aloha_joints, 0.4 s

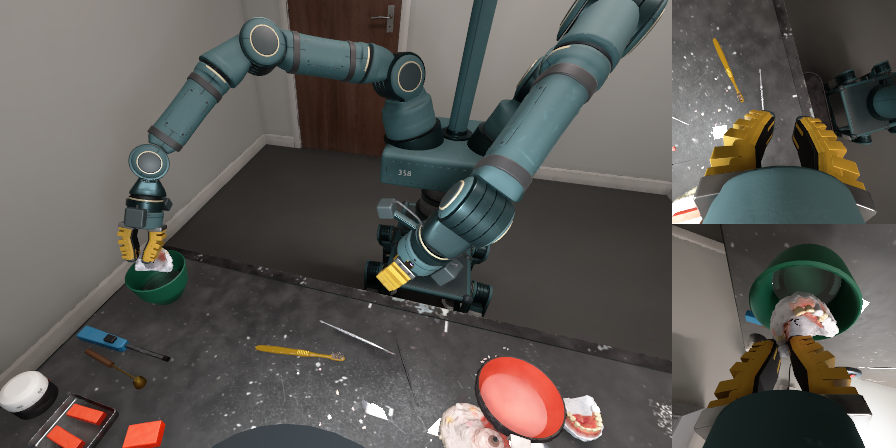R joints 48 53 14 62 -5 28 -72, 650 -601 131, 56 -2 -83, -36 89 -26, 7. L joints -17 58 -2 76 14 55 76, 598 -80 190, -18 -45 -87, -92 39 -1, 23. Torso joints 113. Camera 993 -53 618, -73 -24 -64, -30 95 -2
[-0.302, 1.016, -0.036, 1.324, 0.244, 0.958, 1.326, 0.26, 0.831, 0.921, 0.250, 1.081, -0.088, 0.480, -1.250, 0.08, 0.113]

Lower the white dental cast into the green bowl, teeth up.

[-0.302, 1.016, -0.036, 1.325, 0.244, 0.958, 1.325, 0.24, 0.851, 1.028, 0.264, 1.028, -0.094, 0.433, -1.284, 0.02, 0.113]
